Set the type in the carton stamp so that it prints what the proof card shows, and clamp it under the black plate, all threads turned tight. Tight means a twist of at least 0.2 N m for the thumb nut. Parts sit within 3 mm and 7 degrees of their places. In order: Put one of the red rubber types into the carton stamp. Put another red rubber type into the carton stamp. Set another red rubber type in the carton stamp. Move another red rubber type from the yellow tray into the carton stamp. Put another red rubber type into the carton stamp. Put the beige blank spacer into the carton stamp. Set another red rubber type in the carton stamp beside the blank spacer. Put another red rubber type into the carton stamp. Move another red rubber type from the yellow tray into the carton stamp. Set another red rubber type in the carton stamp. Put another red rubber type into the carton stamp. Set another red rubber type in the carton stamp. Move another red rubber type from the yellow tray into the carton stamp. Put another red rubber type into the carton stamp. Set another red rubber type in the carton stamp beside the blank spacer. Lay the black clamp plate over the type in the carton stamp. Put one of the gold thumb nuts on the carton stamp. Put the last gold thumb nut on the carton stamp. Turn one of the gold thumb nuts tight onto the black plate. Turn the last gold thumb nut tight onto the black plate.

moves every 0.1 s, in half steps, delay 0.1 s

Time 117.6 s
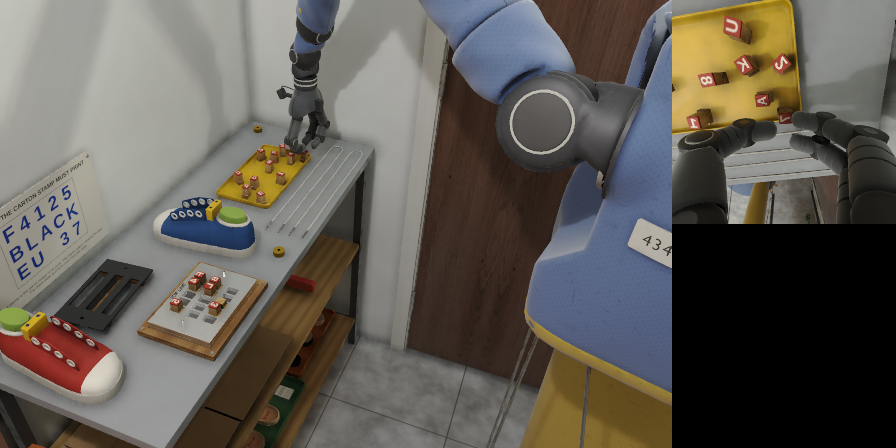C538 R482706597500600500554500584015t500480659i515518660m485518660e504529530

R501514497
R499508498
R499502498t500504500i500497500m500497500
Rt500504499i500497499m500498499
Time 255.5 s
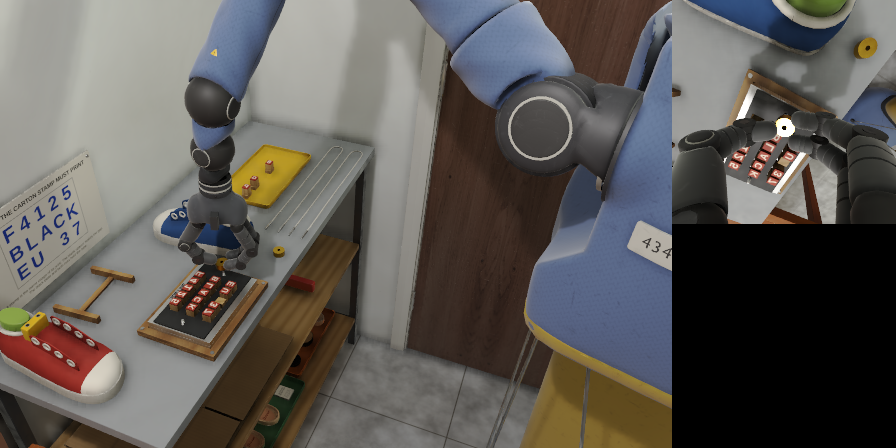C538 R446702472496600500600504505014t500480659i515518660m485516660e494525517

R503510501
R502508499
R502506499
R502506499
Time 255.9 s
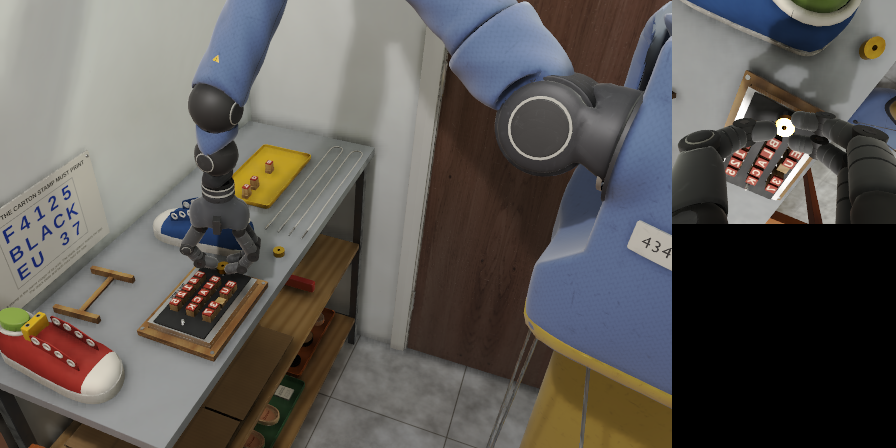C538 R446704472495600500600505506014t500480659i515518660m485516660e493526518

R502506499
R503506501500502500500
R503502501500516500500
R503500501500532500500
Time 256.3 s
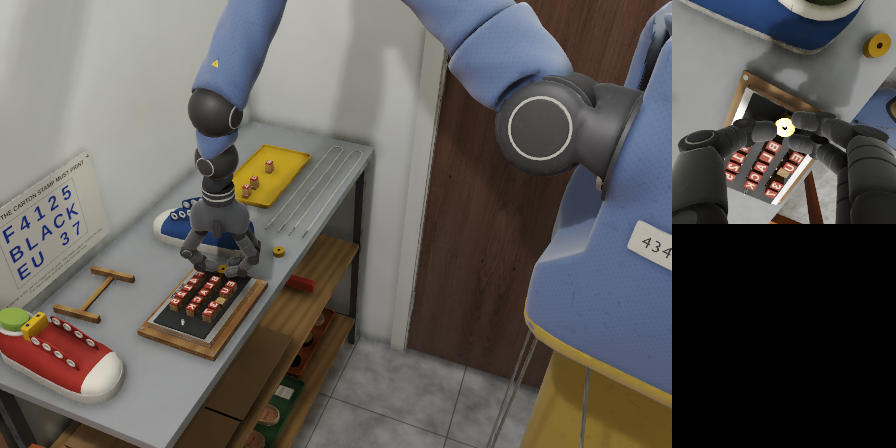C538 R446706472495600500600505504014t500480658i515518661m485516660e492528518

R503500501500538500500m500497498
R502500499500540500500t500505497i500495497m500496497
R502500499500540500500i500494497m500495497
R502500499500538500500t500506497
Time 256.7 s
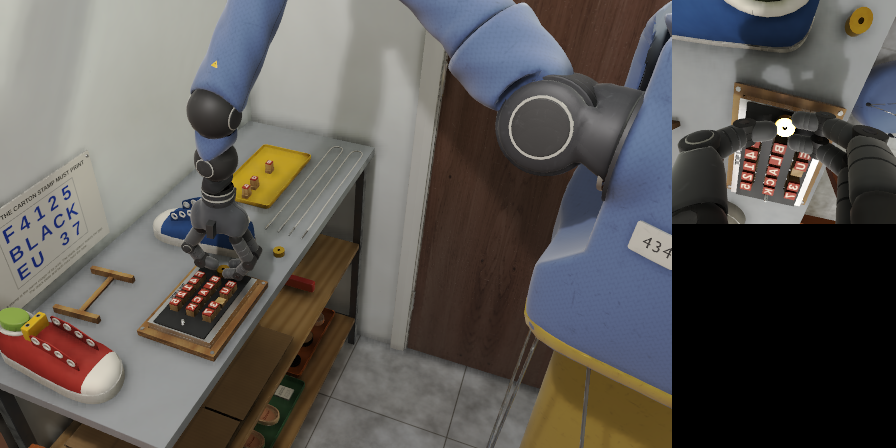C538 R446706472495600501597505476014t500480658i515518660m485516660e492530519

R502500499500524500500t500507497i500493497m500494497
hold
hold
Rt500505498i500495498m500495498
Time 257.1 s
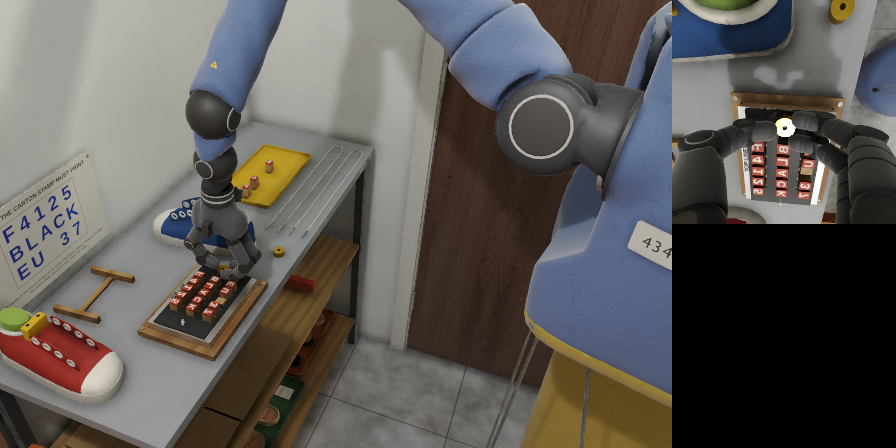C538 R446706472495600502593505463014t500480658i515518660m485516660e492531520

Rt500502499i500498499m500498499
Rt500499500i500501500m500501500
Rt500498500i500502500m500502500
Rt500496500i500504500m500504500
hold
Rt500498500
Rm500502500
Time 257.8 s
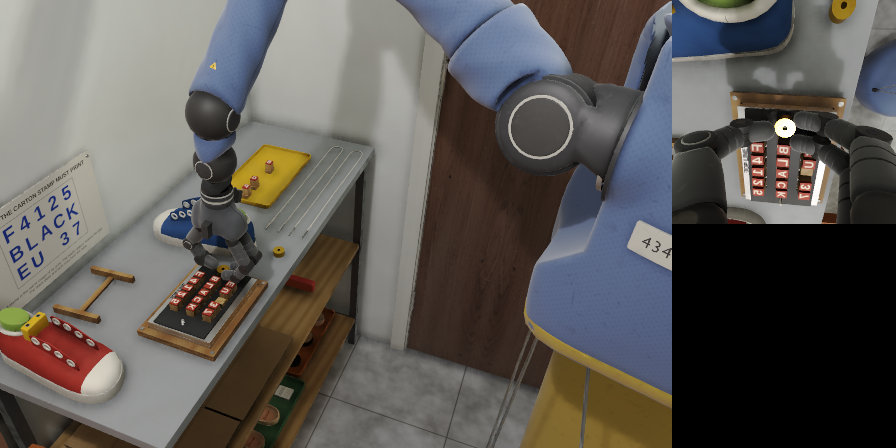C538 R446707472496600502593505463020t500477658i515521660m485519659e492531520

R504494500t500497500i500504500m500506500
R504478500t500495501i500506500m500510501
R506458504500504500500m500508501
R521436520500516500500m500503500
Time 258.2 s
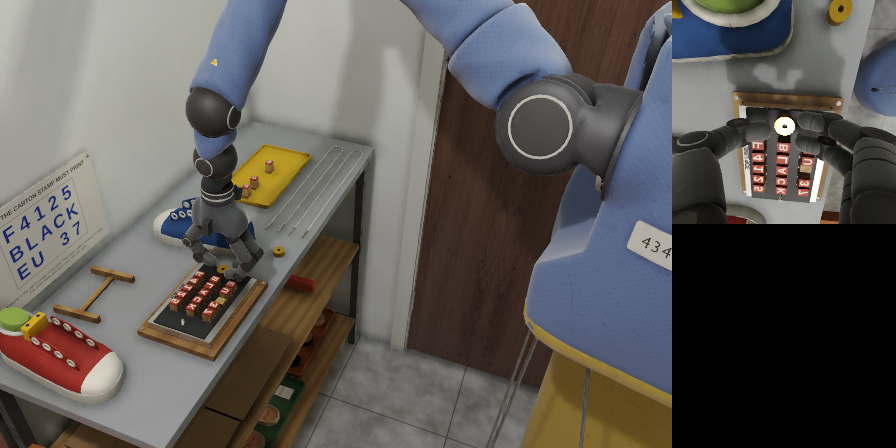C538 R446705472495600502593505463028t500474658i515525660m485525660e493530520

R539428539499532498500t500499500
R561444564497550497500m500499500
R580472585496566495500
R582504591496570495500
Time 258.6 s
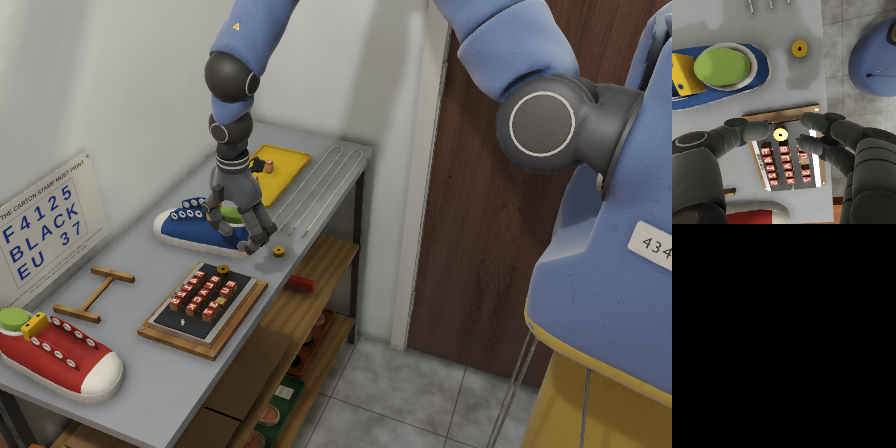C538 R456692482497600502578504438034t500471659i515528660m485528660e506518522

R575528583497566497500
R559554563497550497500
R539566541499532498500
R520556518501516497500
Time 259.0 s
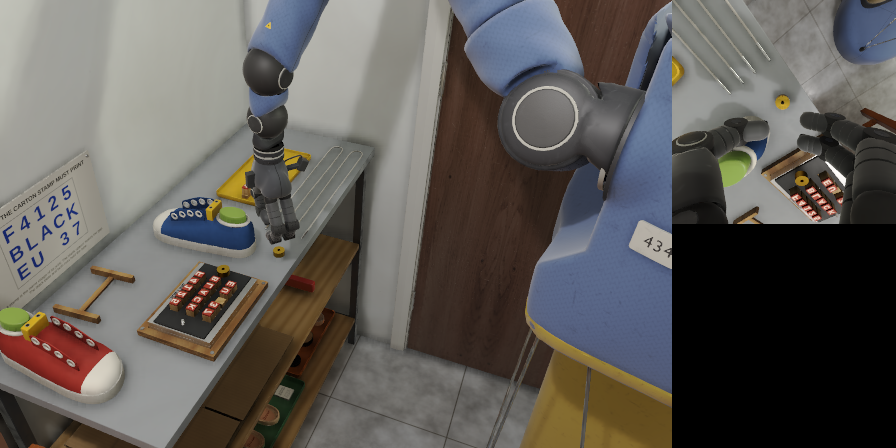C538 R470700498500600500546500411034t500471659i515528660m485527660e517517530

R508536505502506499500
R504514499
R504502499500500500500
hold
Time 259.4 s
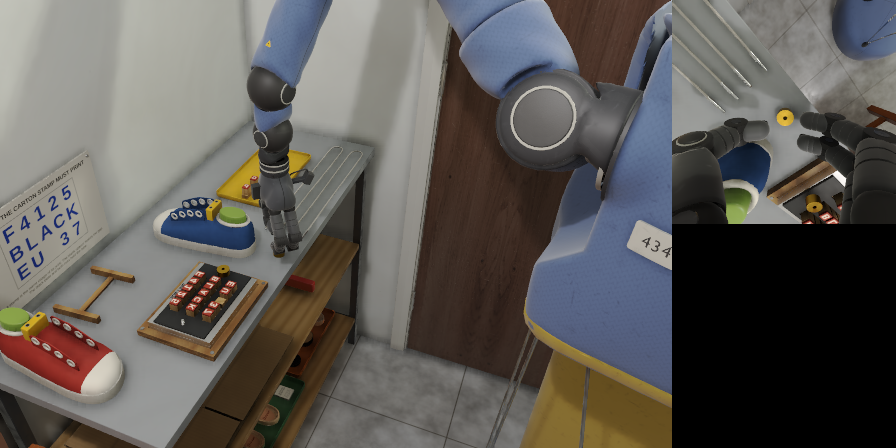C538 R472707500500600500541500409034t500471659i515528660m485527660e513523532

R502496499
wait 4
R501498497
hold
R501498497
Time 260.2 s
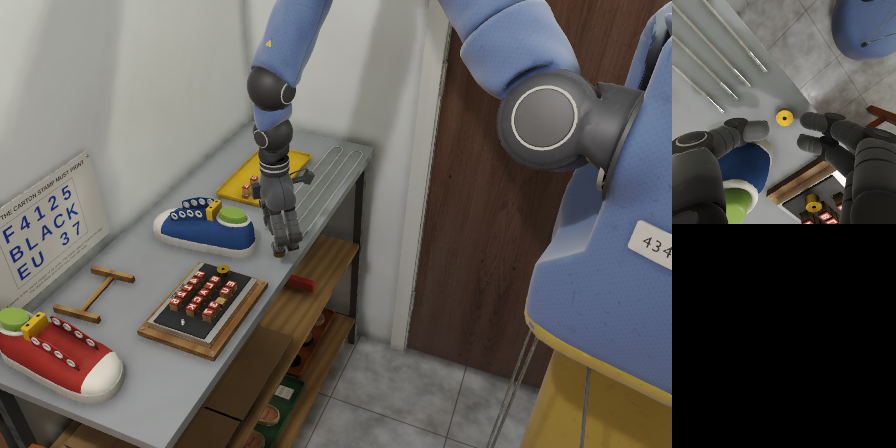C538 R472707499500600500541500409034t500471659i515528660m485527660e513523532

hold
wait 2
R500516500t500501500i500499500m500499500
R501534502t500505498i500495498m500496498
R501536502t500501499i500498499m500499499e475538512
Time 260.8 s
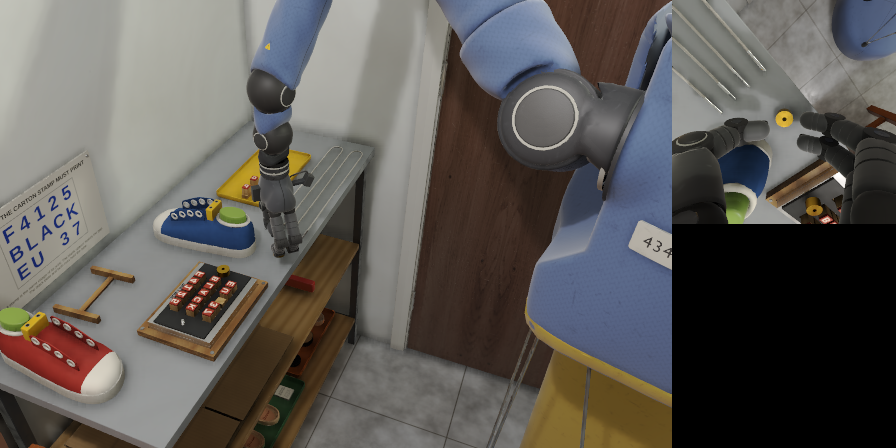C538 R472710499500600500541500409033t500472659i515527660m485527660e512525532

R500524500t500505498i500495498m500495499
R502514499t500501501i500499501m500498501
R504508499t500501500i500498500m500499500
Rt500500501i500498501m500498501
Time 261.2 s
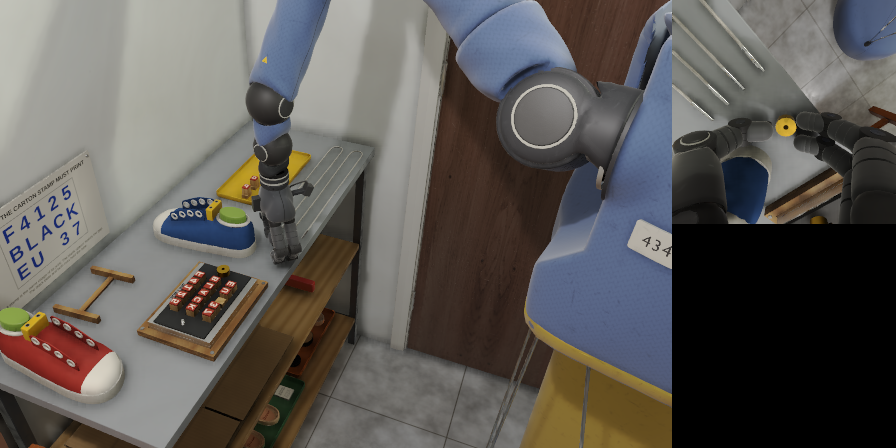C538 R472715500501600500541500409025t500476658i515523659m485523659e508530533

Rt500503501i500496501m500496501
R500498500t500504501i500496501
Rt500504500i500495500m500495500
Rt500504500i500495500m500495500
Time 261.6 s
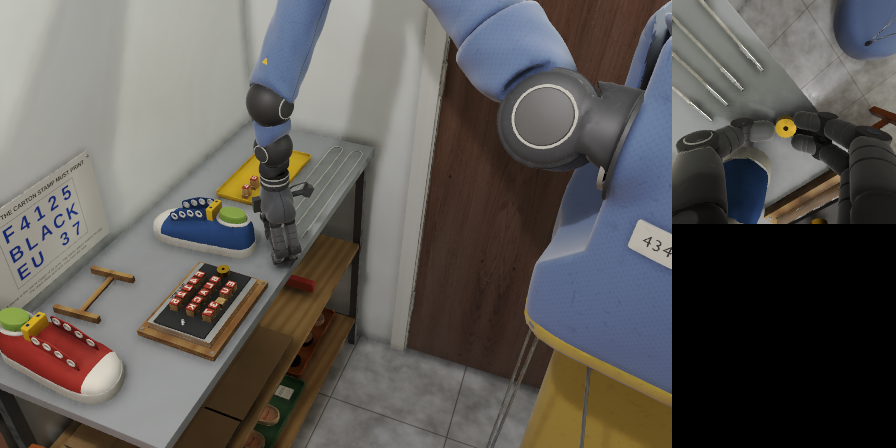C538 R472716500500600500541500409018t500479659i515520660m485520660e508530533

Ri500499500
Rt500503498i500496498m500497498
Rt500508495i500492496m500494496
Rt500507495
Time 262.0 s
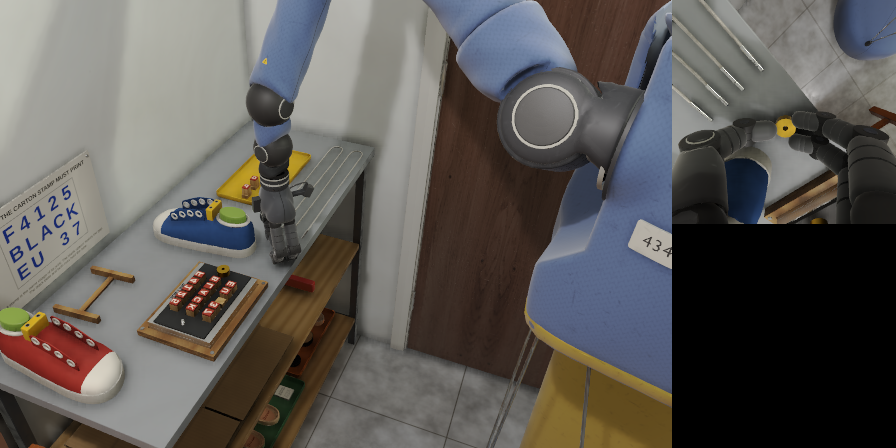C538 R472716500500600500541500409015t500480659i515518661m485517660e508530533

Rt500507496i500491496m500493497
R502494499t500506497i500492496m500494497
R502488499
R502474499m500495498
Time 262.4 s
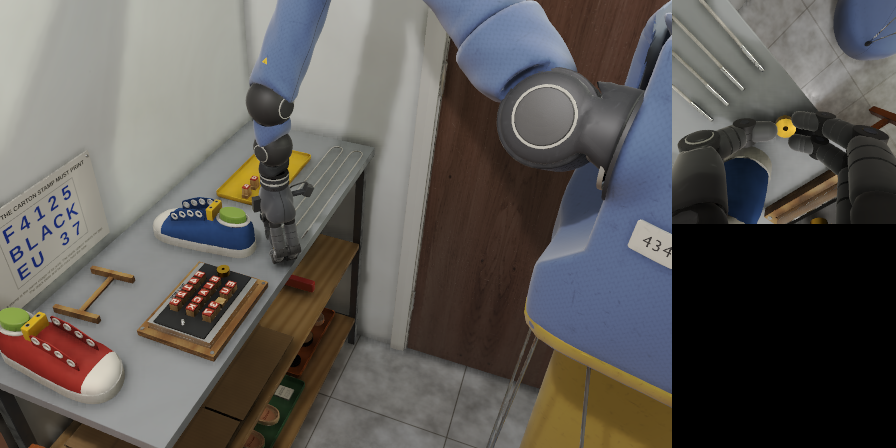C538 R472715500500600500541500409014t500481658i515518661m485517660e508530533

R501460497t500505498
R496438489500496500500i500493497
R489422476500492500500
R472420451500482500500
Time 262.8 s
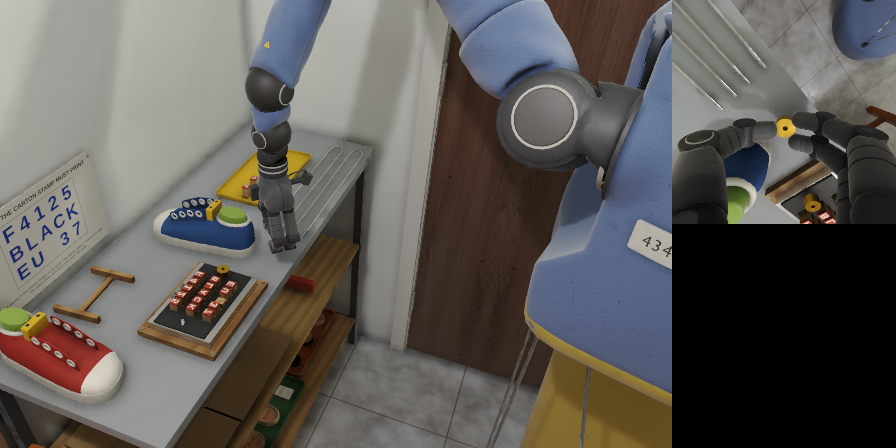C538 R471705498500600500543500410014t500481658i515518661m485516660e512524532

R459432426500474500500i500493496
R442456405500466500500t500506497i500492496
R435480392500462500500m500494497
R432496385499460498500
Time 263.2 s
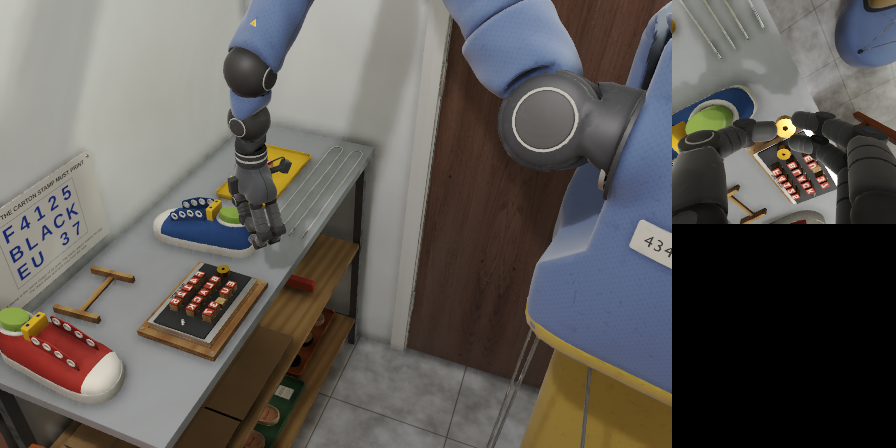C538 R461693482500600500560500420014t500481658i515518661m485516660e512518527

R435498386500460500500t500505498i500493496m500496498
R437498387500460500500t500504499
R439496391500460500500t500504498
R440496395498462501500t500505498m500495498
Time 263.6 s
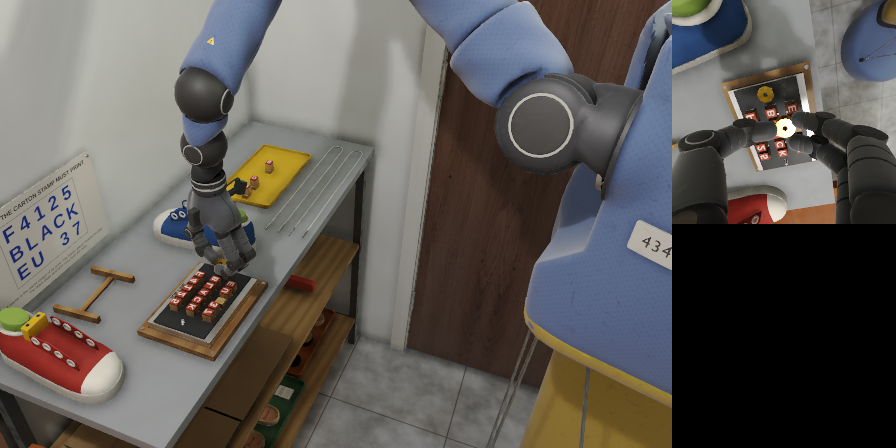C538 R446693459501600500581500441014t500480658i515518661m485516660e495526520

R446498405499466503500
R458498424499472503500
R466498440501478502500
R478508459500486500500t500504498m500496498
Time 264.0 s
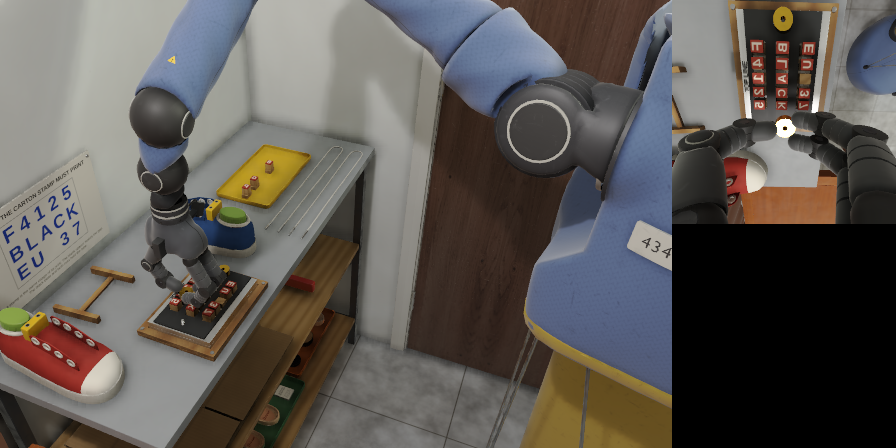C538 R435694440501600500593500462014t500480658i515518661m485516660e481537513

R489520476498492501500t500503499i500494497m500497498
R496524489
R500520496501498502500
R504512499
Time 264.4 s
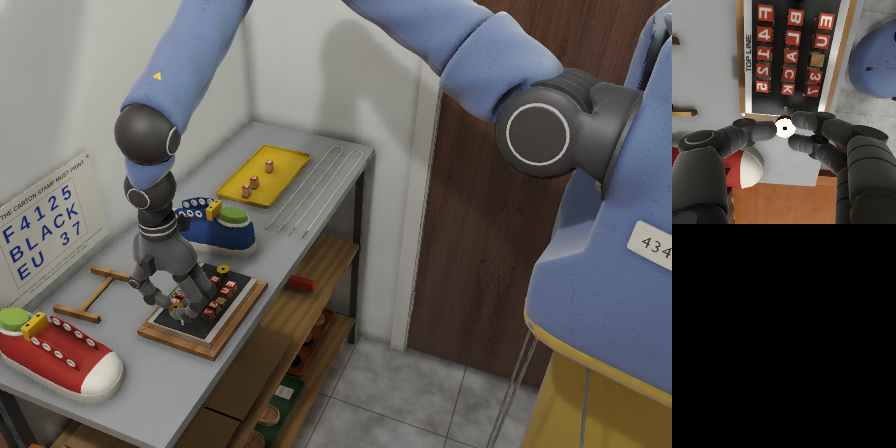C538 R432698435501600500595499467014t500480659i515517661m485516660e475544511

hold
hold
R503494501
hold
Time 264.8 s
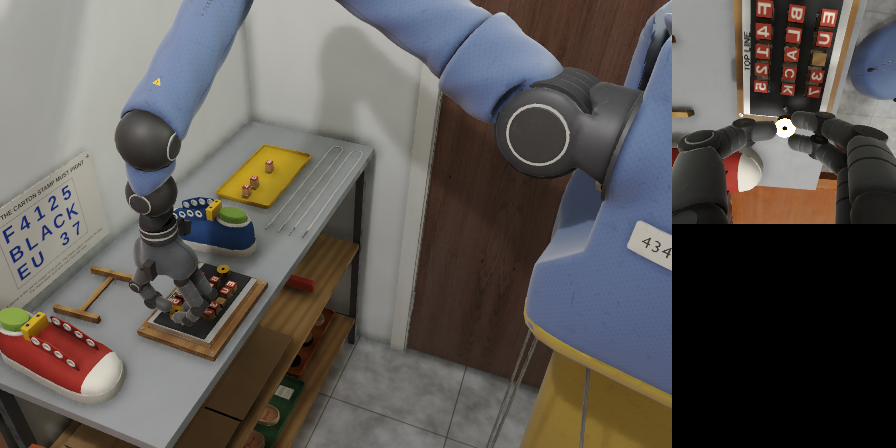C538 R432699435500600501595500468014t500480659i515517661m485516660e474546510

hold
R503496501
hold
hold
R503496501
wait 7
R507508508
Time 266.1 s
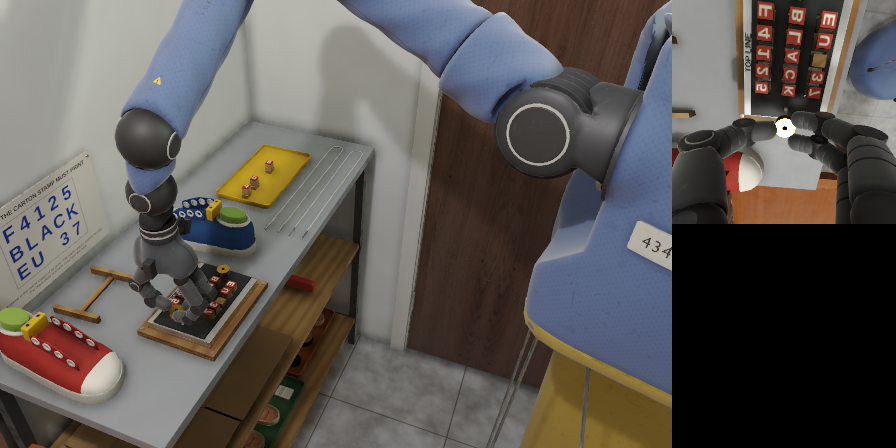C538 R432699436500600501595500468014t500480659i515517661m485516660e475545510

R510518515
R509520513
R504514505
R503510501
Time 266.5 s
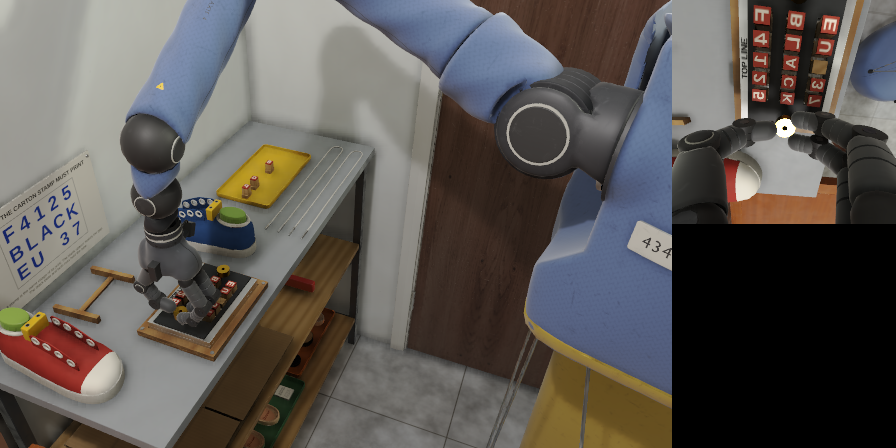C538 R433703438500600500595500468014t500480659i515517661m485516660e474546511

R503506501
R503504501
R504506500
R504508499
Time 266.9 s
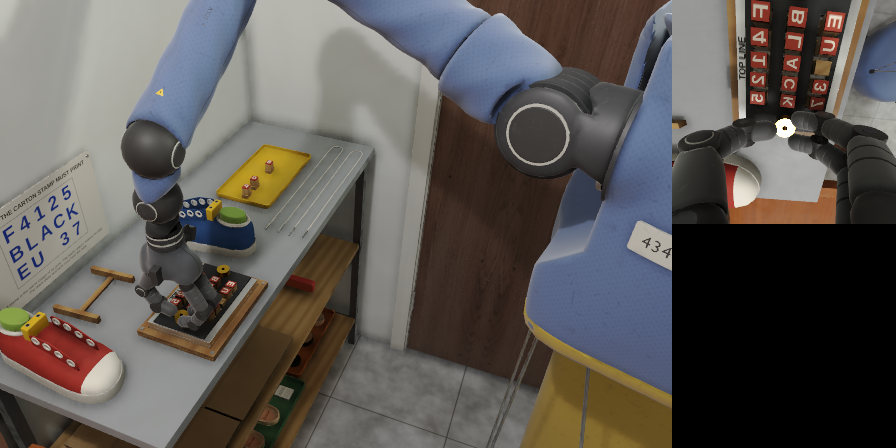C538 R433705438500600501595500468014t500480659i515517661m485516660e474548511

R502506499498502501500
R503504501498516501500
R503500501500532500500
R502500499500538500500t500505498i500494496
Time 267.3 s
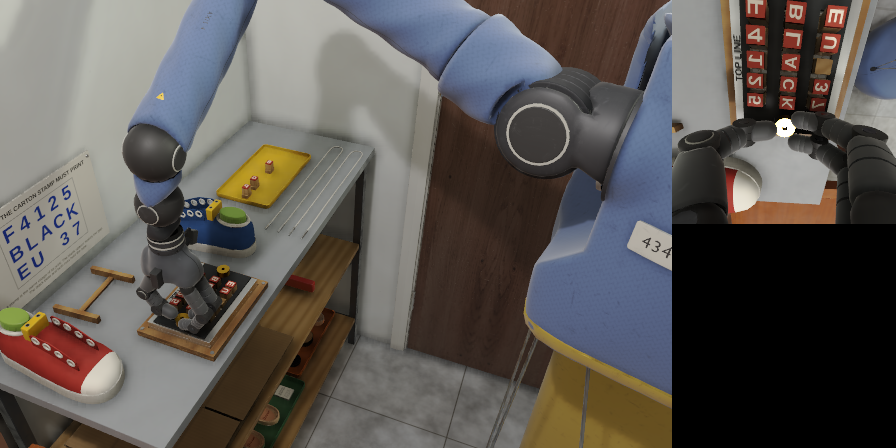C538 R433707438500600500593500463014t500480659i515517661m485516660e473549511

R502500499500540500500t500506497i500493496m500497499
R503500501500540500500i500492496m500496499
R503500501500538500500t500507497
R502500499500524500500
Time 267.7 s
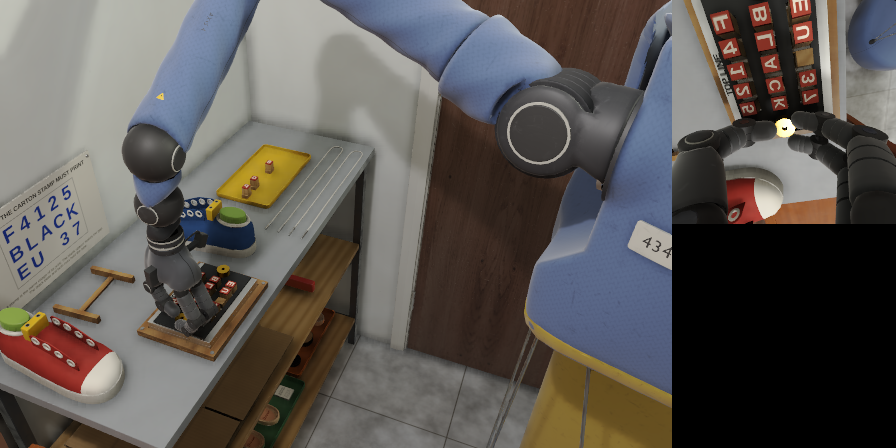C538 R433707438500600500581500442014t500480659i515517660m485516660e473551513

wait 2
Rt500505498i500494497m500497499
Rt500502499i500498499m500499500
Rt500499500i500501500m500501500
Rt500498500i500502500m500502500
Rt500496500i500504500m500504500
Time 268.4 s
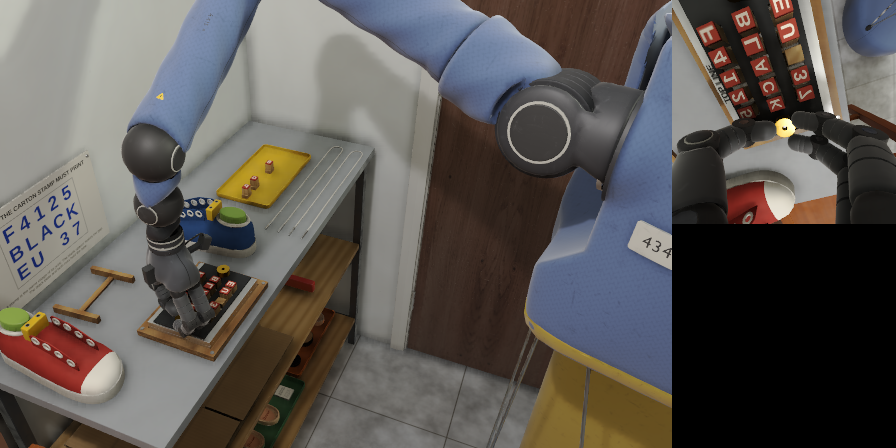C538 R433707438500600500572500431015t500479658i515518660m485516660e473552513

hold
hold
Rt500501500m500503500
R503494501t500501500
R503486501
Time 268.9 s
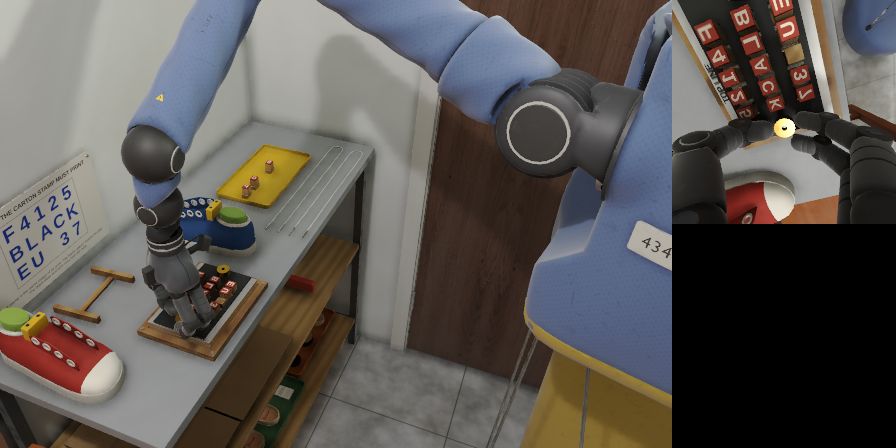C538 R433707438500600500572500431022t500476658i515522661m485520660e473552513

R504476500
R504460500
R503448501
R502454499
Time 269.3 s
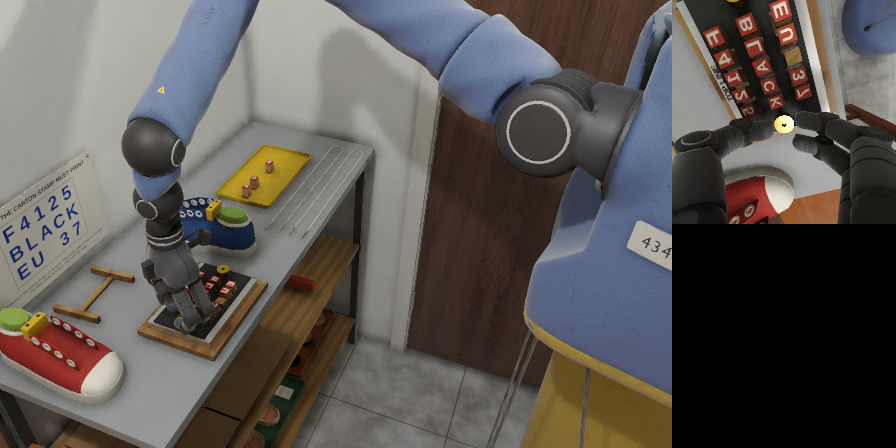C538 R433703438500600500572500431022t500477658i515522661m485522660e475549513

R502468499500502500500
R502484499
hold
hold
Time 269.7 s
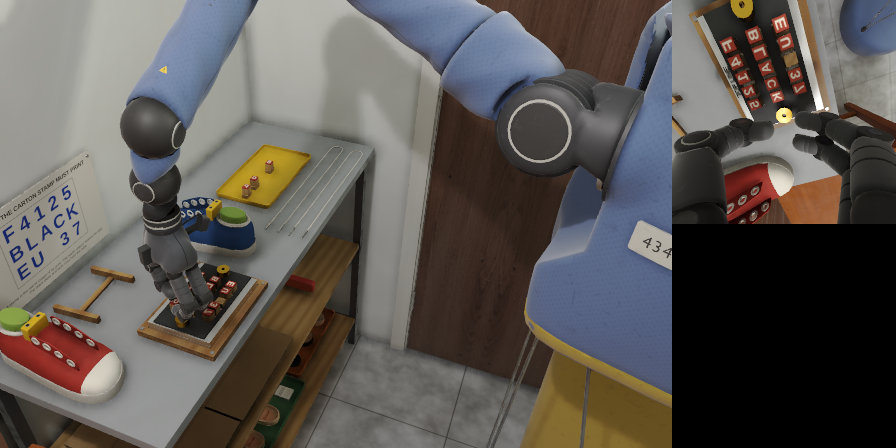C538 R433696438500600500572500430022t500477658i515522661m485522660e478544514

R503496501
Rt500500501m500500501
Rt500492508i500508507m500508508
Rt500473518i500529518m500529518
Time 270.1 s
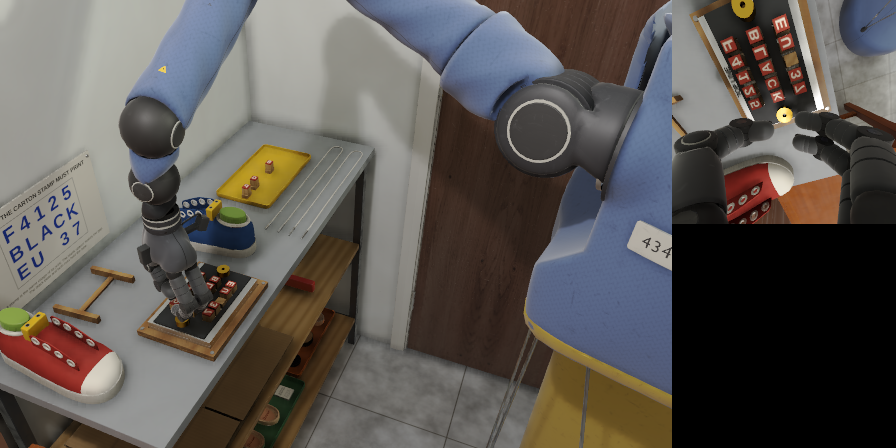C538 R433696438500600500572500430022t500477659i515522661m485522660e478544514

Rt500451519i500546518m500546518
Rt500447509i500552509m500552509
Rt500463501i500535501
Rt500480497m500517498
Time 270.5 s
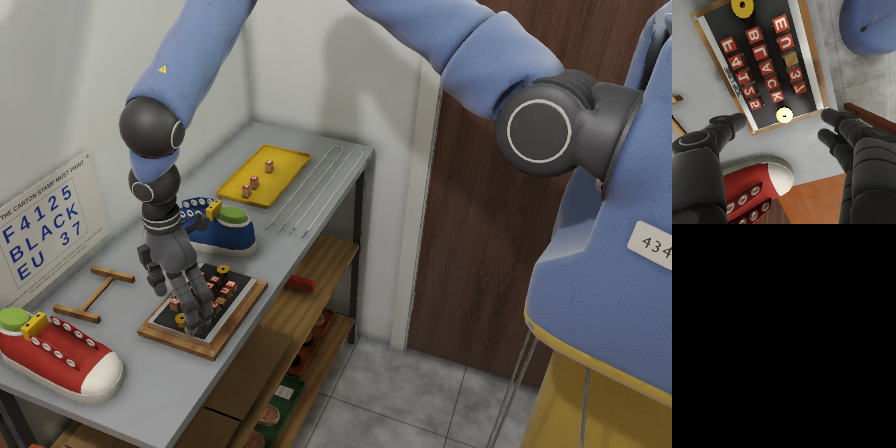C538 R433696438500600500572500430116t500429680i515568681m485568681e478544514

Rt500491498i500511498m500511498
hold
R503498501500498500500t500503499i500497499m500497499
R503498501500490500500t500511500i500489500m500488500
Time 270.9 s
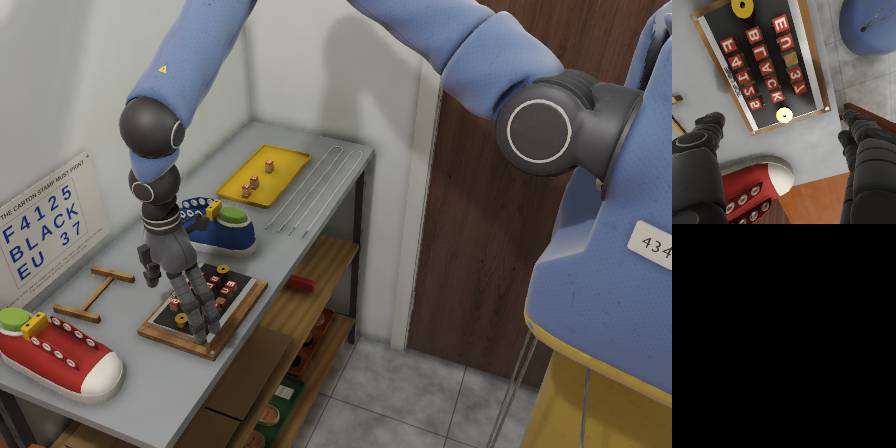C538 R433696438500600500572500430152t500409677i515590678m485590678e478544514

R504496499500482500500t500511500i500489500m500489500
R504496499501464502500t500510499i500490499m500489499
R504496499501446502500t500507499i500490499m500489499
R504496500500434500500t500506500i500489500m500489500
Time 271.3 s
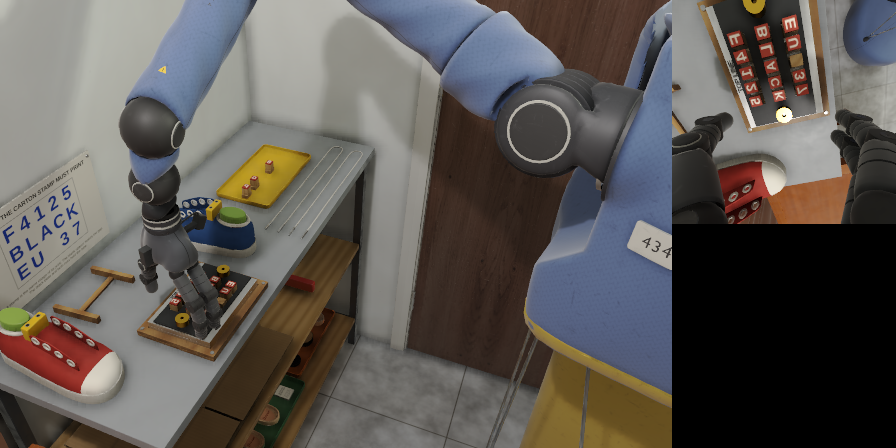C538 R433696438500600500581500442132t500421677i515576678m485576678e477544513

R504496500500428500500t500506500i500488500m500488500
R504496500500426500500t500507500i500488500m500487500
R504496499500426500500t500508500i500488500m500488500
R504498499500424500500t500508500i500488500m500488500e497482480
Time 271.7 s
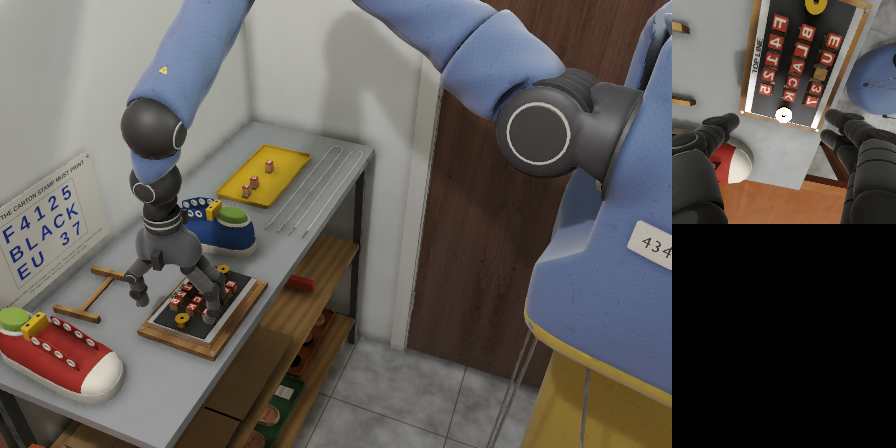C538 R433696438500600500599500490108t500430677i515561678m485560678e477540510

R504498499500424500500t500509500i500488500m500488500
R504496500500424500500t500509500i500488500m500488500
R504496500500426500500t500510500i500488500m500488500
R504496500500424500500t500510500i500488500m500488500
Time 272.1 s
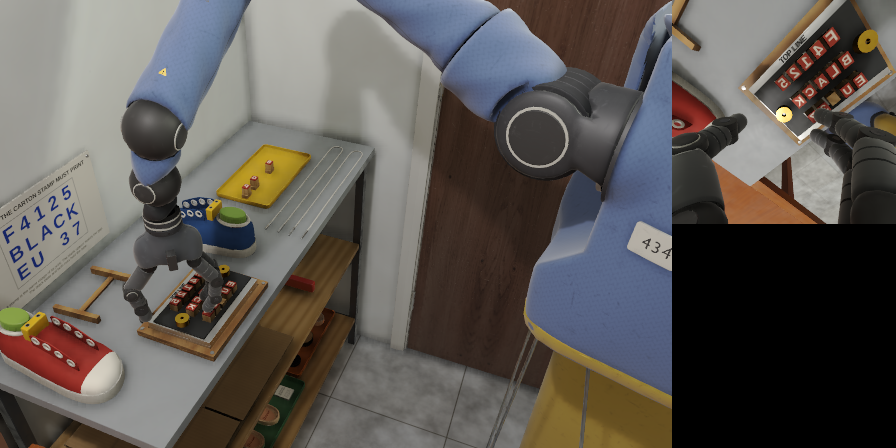C538 R433696437500600500590500544083t500441677i515547678m485546678e477536506

R504496499498426501500t500510500i500488500m500488500
R504496500498426501500t500512500i500488500m500488500
R504498500500426500500t500512500i500488500m500488500
R504498500500424500500t500512500i500488500m500488500
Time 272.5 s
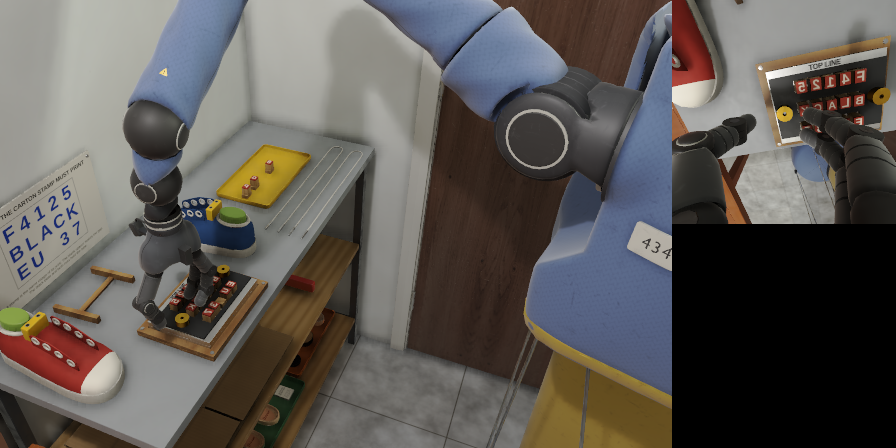C538 R434696437500600500553500585056t500453677i515532678m485531678e477532503

R504496499500424500500t500512500i500488500m500488500
R504496499500424500500t500513500i500489500m500490500
R504496500500426500500t500513500i500495500m500495500e494484474
R504496500500426500500t500513500i500496500m500497500
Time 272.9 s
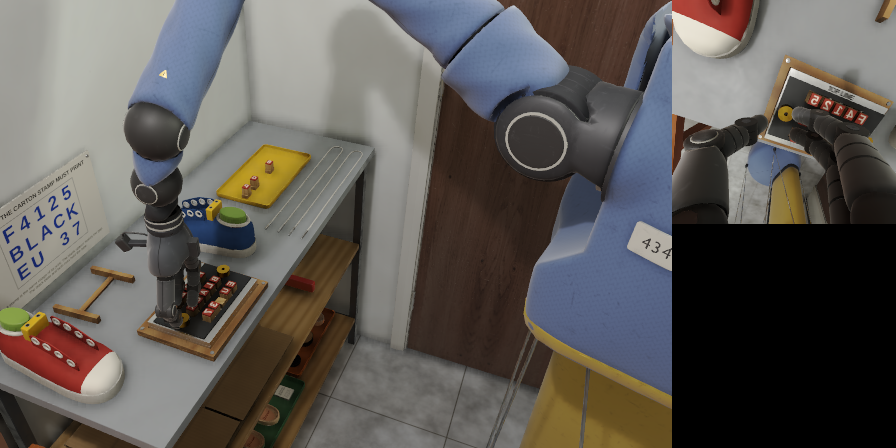C538 R434696437500600501499499600026t500469677i515518678m485517678e477528498

R504496499500424500500t500506500i500499500
R506498498498424501500t500506497i500493498m500493498
R504496500498426501500t500504500i500499500m500499500
R503498501500430500500t500506499i500496499m500497499
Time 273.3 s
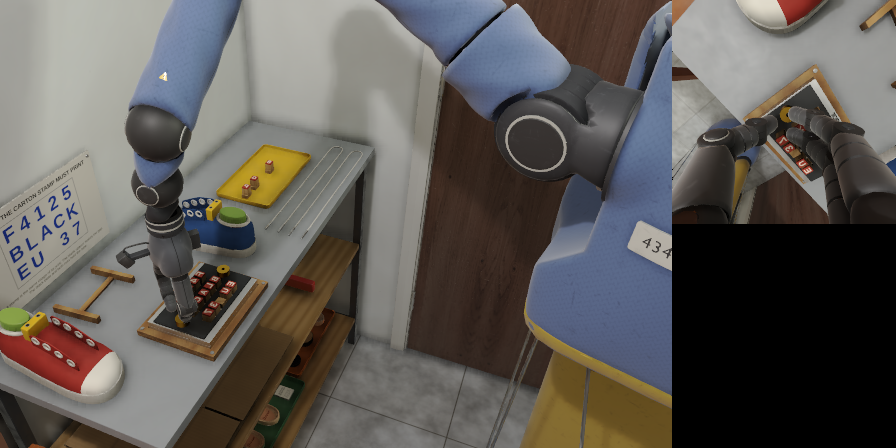C538 R434696437500600500446500584010t500481676i515514678m485513678e477524493

R504500499500436500500t500510496i500493497m500493497
R504502499500456500500t500501500i500501500m500501500
R503502501500476500500t500498502i500504501m500504501
R503500501t500496503
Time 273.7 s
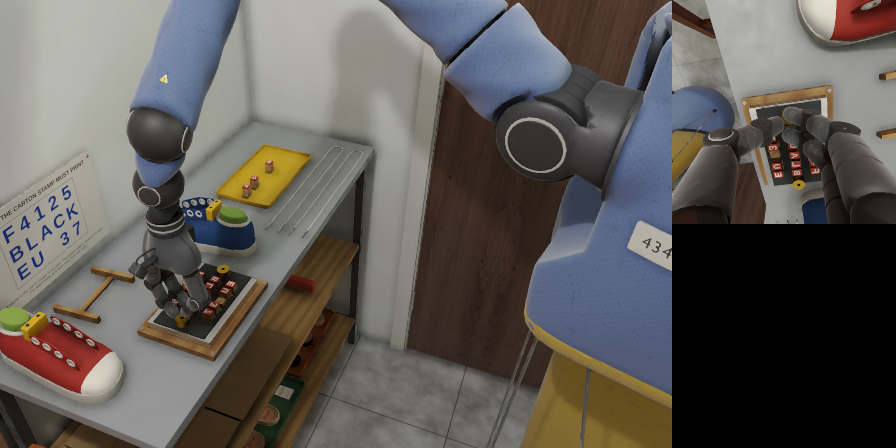C538 R435697437500600501415500552000t500489674i515508676m485508676e476521488

Rt500501501i500498501m500498501
Rt500504500m500497501
Rt500505500i500496500m500496500
Rt500505500i500496500m500496500
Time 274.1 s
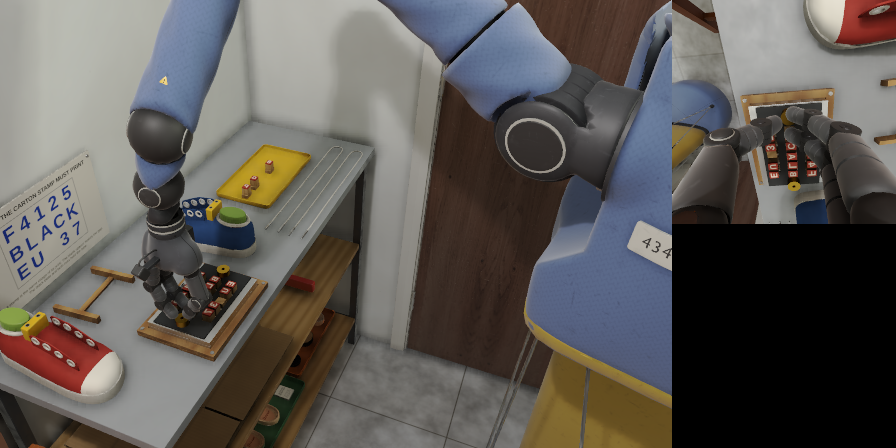C538 R435697437500600500413500549001t500487676i515511678m485511678e476521488

Rt500505498i500495498m500495498
Rt500514493i500488495m500488495
Rt500521488i500482492m500482492
Rt500520489i500484492m500483492
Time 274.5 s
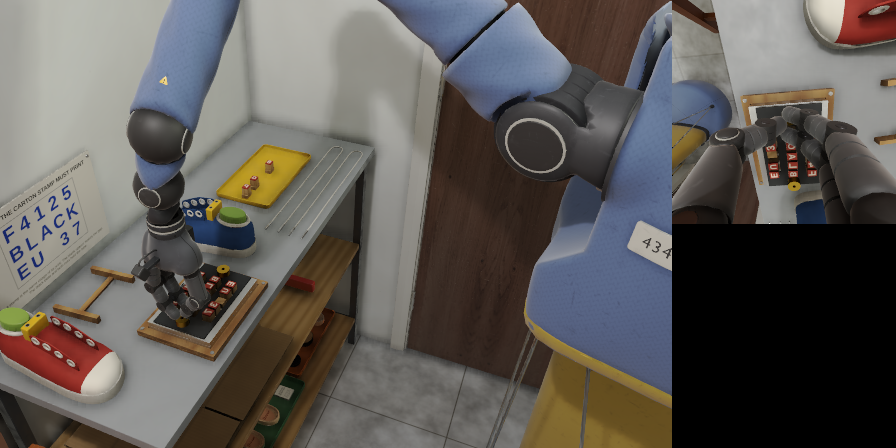C538 R435697437500600500413500549000t500493675i515506677m485506677e476521488

Rt500514493i500489495m500489495
R503498501500496500500t500508496i500495497m500495497
R503506501500486500500t500502499i500499500m500499500
R503514501500478500500t500497501i500502501m500502501e485512489
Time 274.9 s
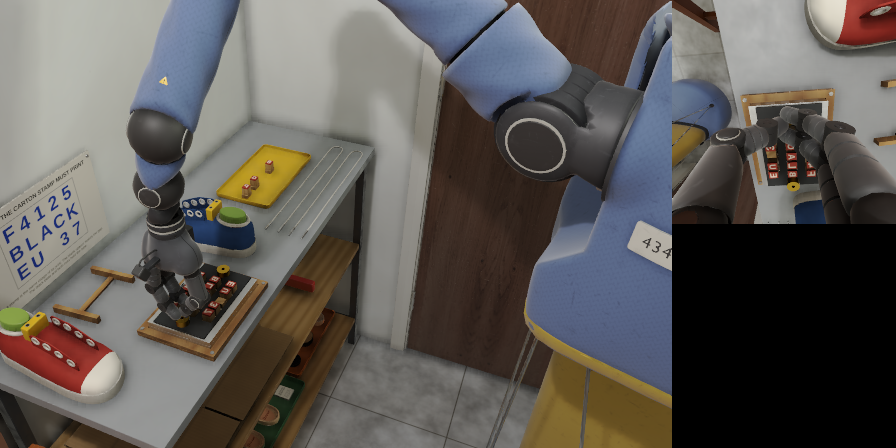C538 R435697437501600500412500547000t500495675i515505676m485505676e476521488

R503520501500482500500i500502501m500502501e484518491
R503518501500500500500e485522499
R501510497499540503500
R502508495498580501500m500501501
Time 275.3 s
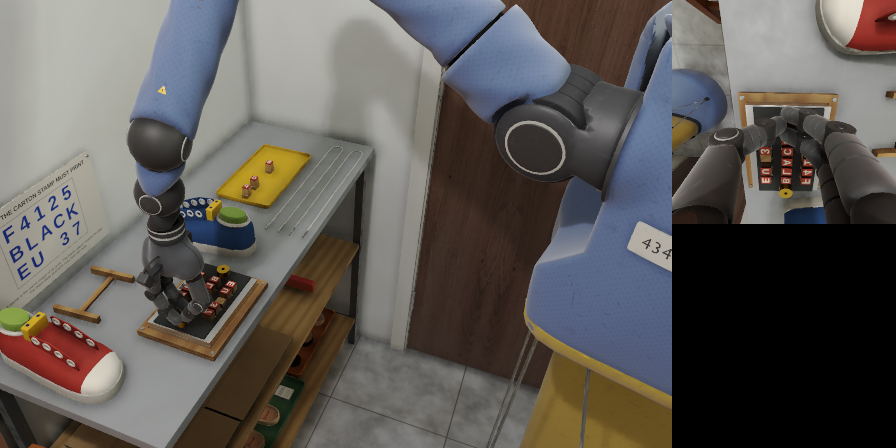C538 R434701437500600501410500543000t500492675i515505676m485505676e474523486

R500506496498600501500
R499508496500604500500i500501501
R499506496500604500500
R499506496500602500500t500501500
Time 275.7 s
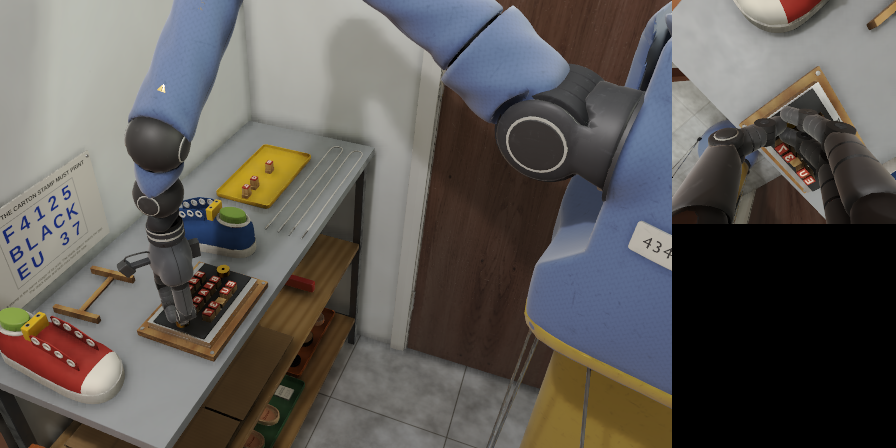C538 R433701437500600501460499592000t500492675i515505676m485505676e474529493

R499506498498602501500e494536530
R498506501498602501500
R498506501498604501500m500500501
R499506503500606500500
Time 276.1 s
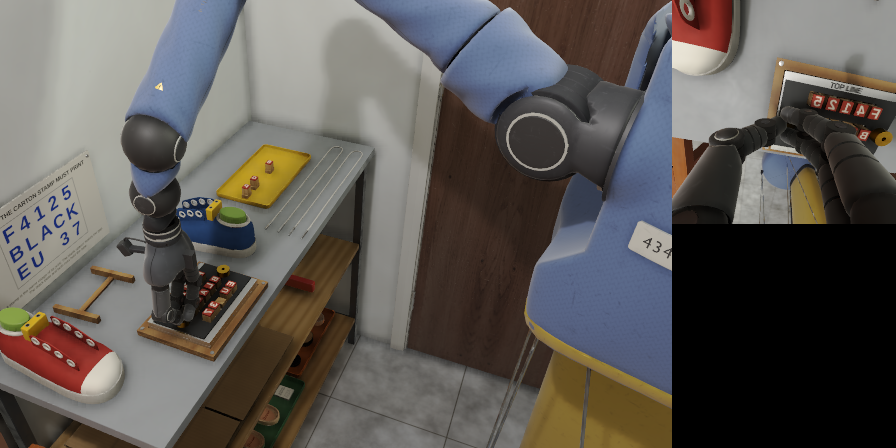C538 R432701436500600500532500595000t500492675i515505677m485505677e474534499

R499506503500604500500
R499506503500604500500
R501506504500604500500
R501506504500604500500
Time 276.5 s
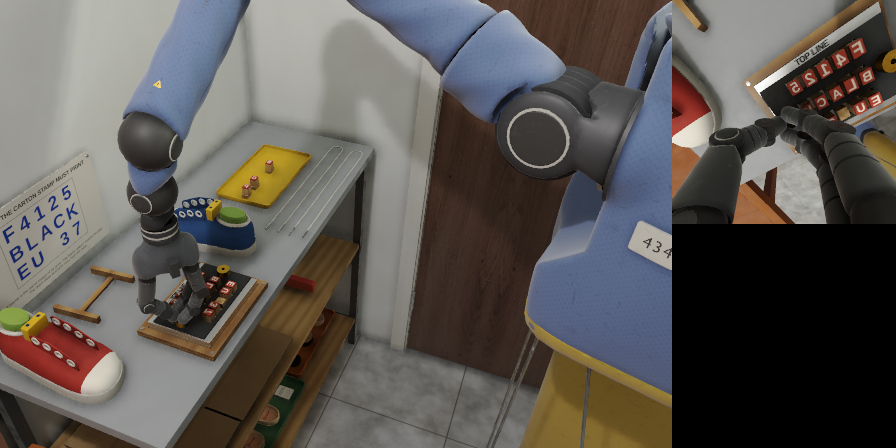C538 R431701437501600500589499546000t500492676i515505677m485506677e474540506

R503506503501604502500
R504506505501604502500e498528518
R504506505498602501500
R504506505500602500500
